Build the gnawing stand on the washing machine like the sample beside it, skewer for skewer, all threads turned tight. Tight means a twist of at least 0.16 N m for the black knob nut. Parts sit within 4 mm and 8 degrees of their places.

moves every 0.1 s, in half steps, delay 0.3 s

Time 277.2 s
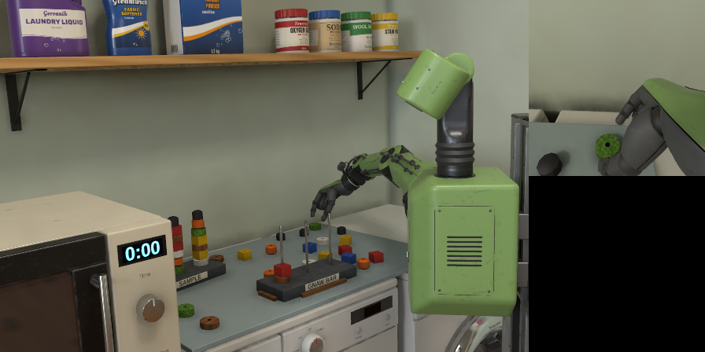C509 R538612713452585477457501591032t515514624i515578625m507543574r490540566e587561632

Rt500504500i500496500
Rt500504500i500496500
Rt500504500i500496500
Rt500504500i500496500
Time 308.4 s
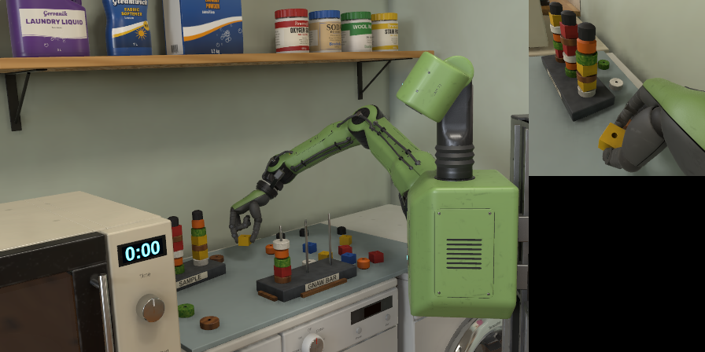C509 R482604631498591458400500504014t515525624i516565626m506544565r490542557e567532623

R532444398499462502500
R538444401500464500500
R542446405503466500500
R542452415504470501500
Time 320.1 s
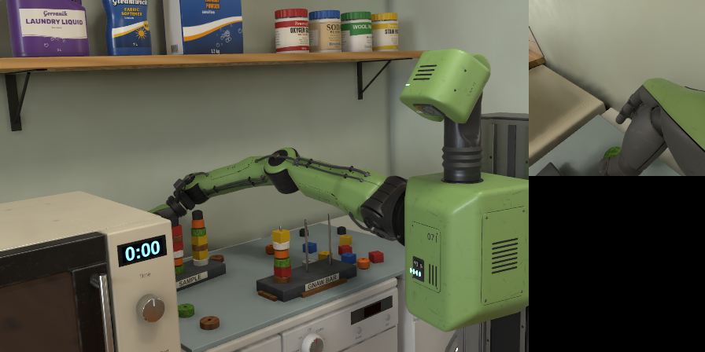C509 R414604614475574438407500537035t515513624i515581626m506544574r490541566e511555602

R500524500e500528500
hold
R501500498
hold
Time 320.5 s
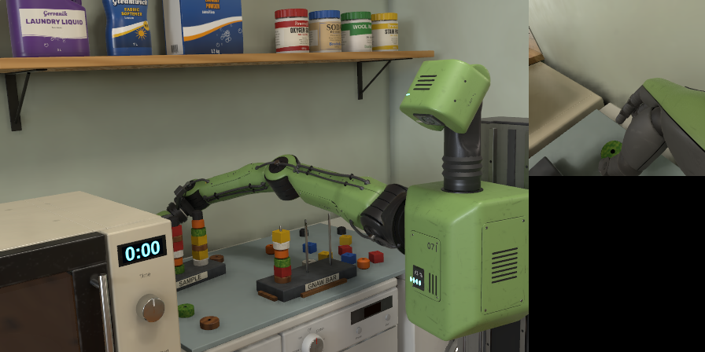C509 R414609614475574438407500537035t515513624i515581626m506544574r490541566e511559602

hold
R498504499t500501500i500499500
R498520493500504500500t500505500i500495500
R498538490500506500500
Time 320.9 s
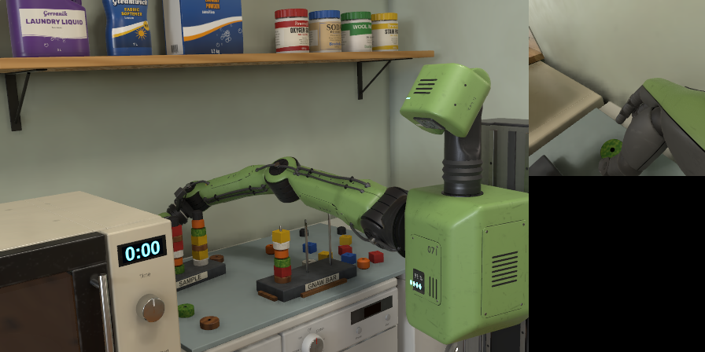C509 R414610614475574438407500537035t515513624i515581626m506544574r490541566e511561602

R500544494500508500500t500505500i500495500
R500536497500506500500t500504500i500494500
R501520498500504500500t500504500i500494500
Rt500504500i500494500
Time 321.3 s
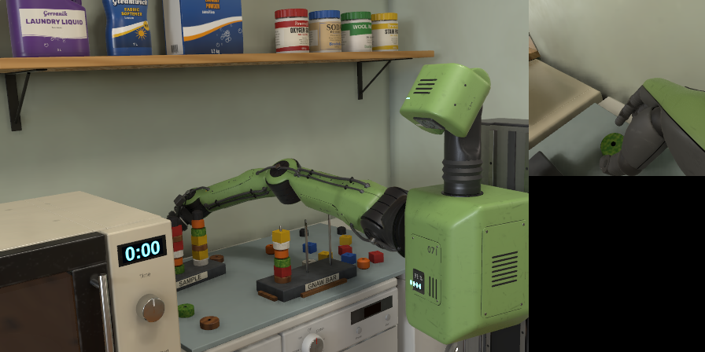C509 R413615613473574439408500540029t515517624i515577626m506544574r490541566e512562603

Rt500504500i500493500
Rt500504500i500493500
Rt500501500i500496500
Rt500506499i501493498m500500499
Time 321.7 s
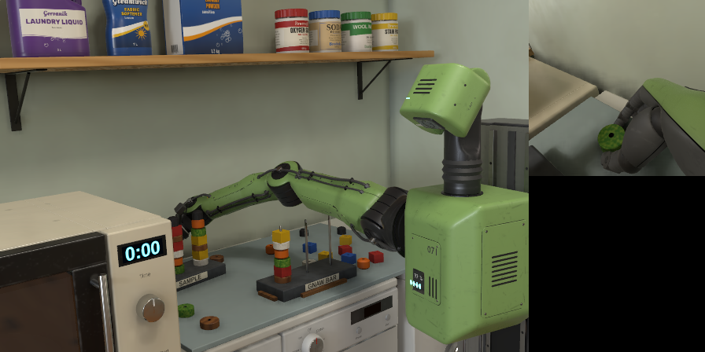C509 R413619613472574439410500543021t515521624i515571626m507544574r490541566e513564604

Rt501513497i502487496m500500497r500500497
Rt502519495i503483494
Rm500500497r500500497
Rt501519496i502483495m500500497r500500497
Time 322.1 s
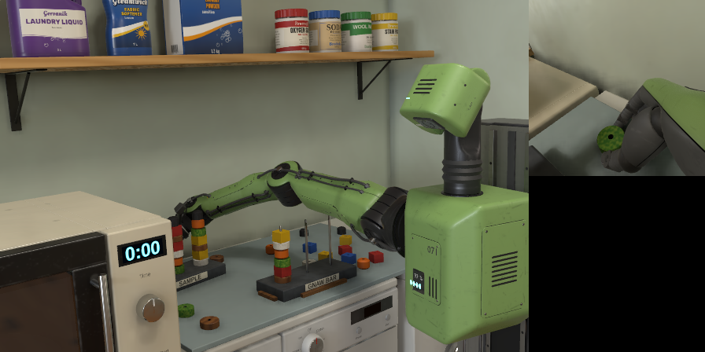C509 R413619613472574439409500543019t515522625i515567626m507544574r490541566e513564603

Rt501518496m500500497
R498496499m500500497r500500497
R497472497500494500500
R495446490500488500500i503482495m500500497r500501497
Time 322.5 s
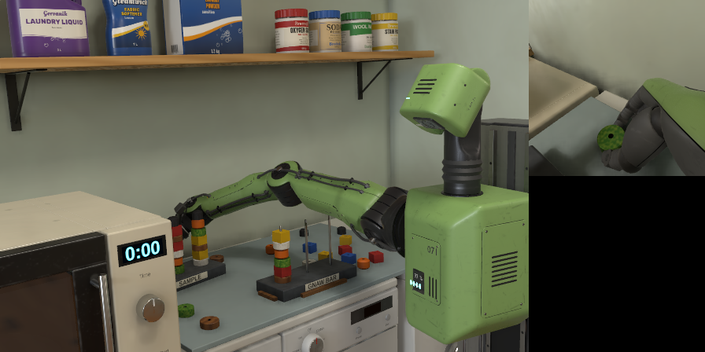C509 R413619613472574439409500543018t515523624i515567625m507544570r490541562e513564603

R488432474503484500500
R481428455507480498500m500500497r500501498
R472424431510478498500
R469422413511476499500m500501498r500501498
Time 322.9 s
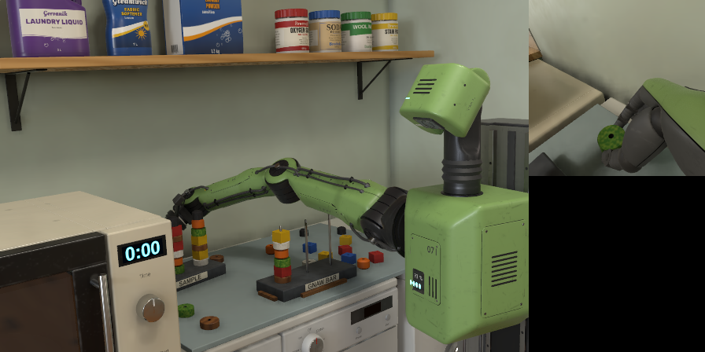C509 R413611611475575438407500537018t515523624i515567625m507544566r490541558e512561602

R474422401511474499500
R484424399511472499500
R499434399508468499500
R517446401504464498500
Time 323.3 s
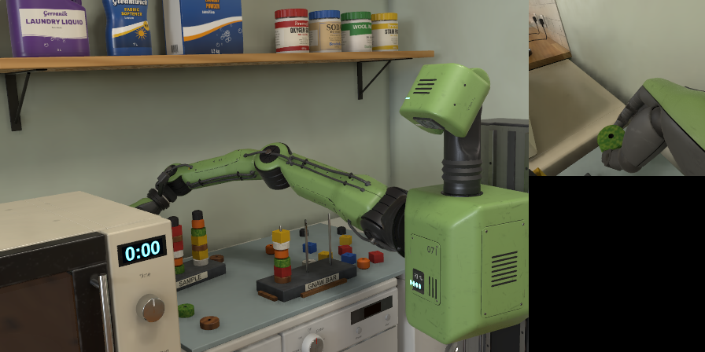C509 R407595596486580441402499521018t515523624i515567625m507544564r490542556e506551595

R540460405500458497500
R560472406497454495500
R577484410492450493500
R590492414490448494500
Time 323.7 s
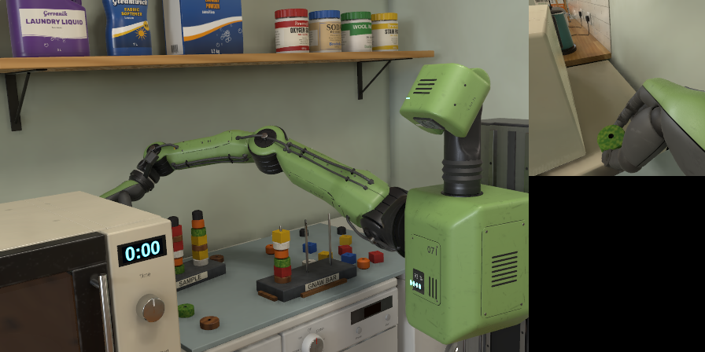C509 R409582574502583444400499496018t515523624i515567625m507545563r490543556e502540587

R594494418488448495500
R599496419488448495500
R600496420491448495500
R602496421494450495500
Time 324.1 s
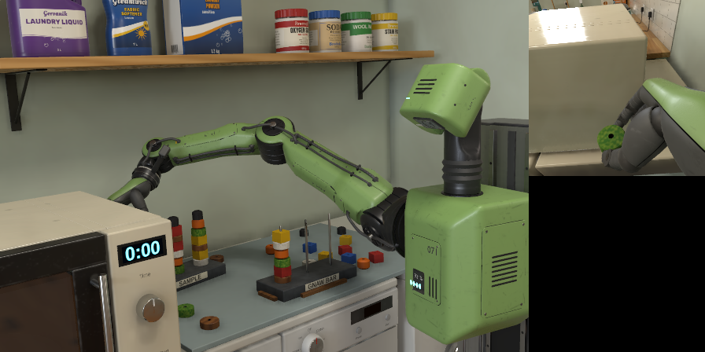C509 R426579555526580445409502459018t515523624i515567625m507545563r490543556e506535587

R603496423494452495500
R605496430494454498500
R600496438496460499500
R591496446496466499500
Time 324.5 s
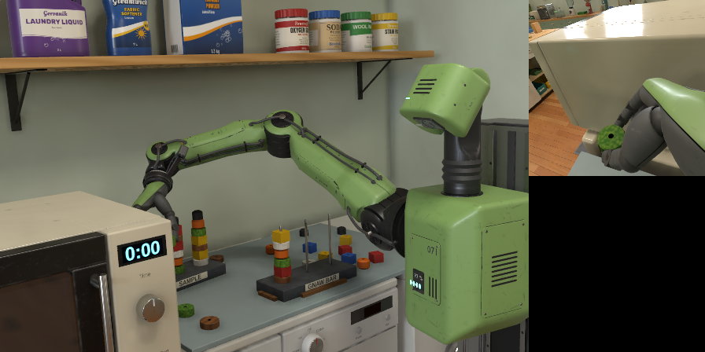C509 R448577538548576455430502428018t515523624i515567625m507545563r490543556e510531589

R572498459497474500500
R552500473499482502500
R527500487500490500500
hold
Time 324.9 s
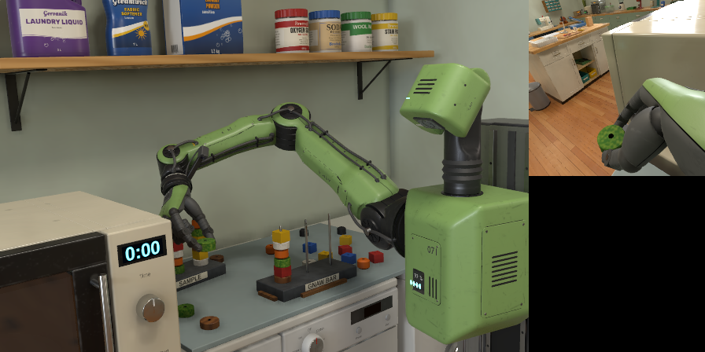C509 R469577525559574469453500412018t515523624i515567625m507545563r490543556e514527590

R502500501498500499500
hold
hold
hold
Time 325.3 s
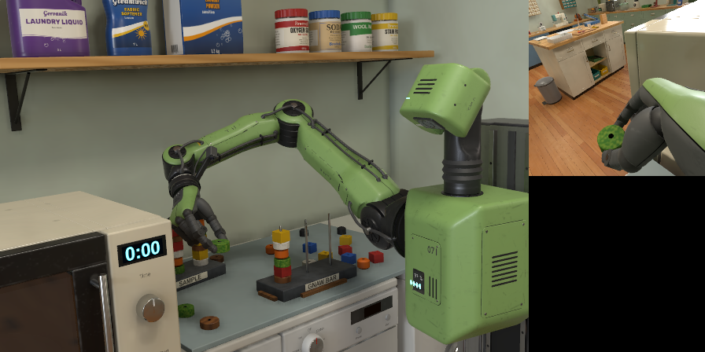C509 R474576523561575473459500409018t515523624i515567625m507545563r490543556e515526589

B500500494
B500500483
B500500469
B500500458
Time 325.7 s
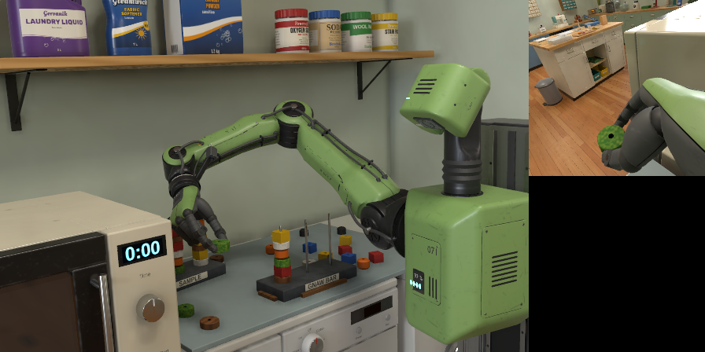C509 R474576523561574472459500409018t515523624i515567625m507545563r490543556e515526590

B500500448
B500500439
R500498500 B500500432
B500500427
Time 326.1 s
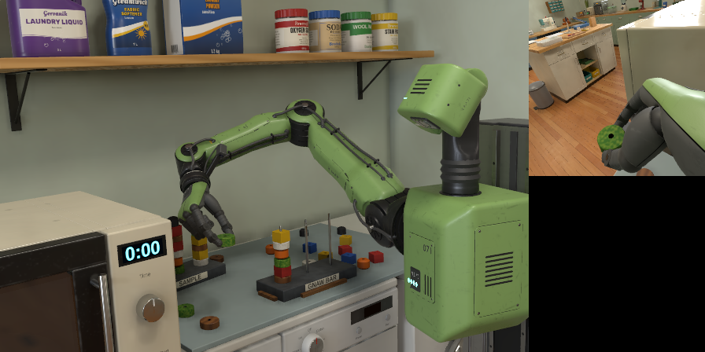C509 R476577533559574467452500412018t515523624i515567625m507545563r490543556e523526596

B500500425
R500500500 B500500423
B500500424
B500500427
